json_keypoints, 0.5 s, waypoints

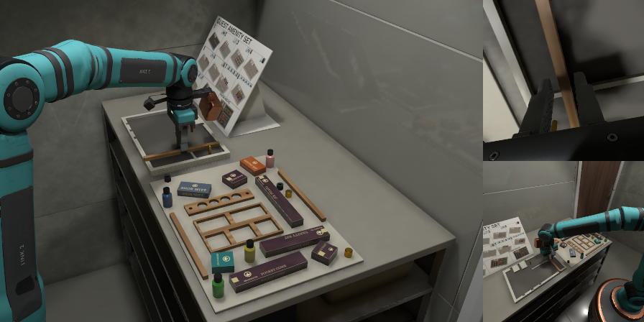R 515 469 50, -2 -1 -100, -12 99 -1, 24. Camera 311 -718 744, 26 81 -53, 95 -30 1
{"arm": {"points": [517.0, 470.0, 169.7, 517.1, 447.1, 49.8, 512.0, 490.8, 49.6]}}

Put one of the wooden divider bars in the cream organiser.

{"arm": {"points": [516.9, 469.6, 155.6, 515.4, 458.4, 35.7, 513.0, 478.3, 35.5]}}
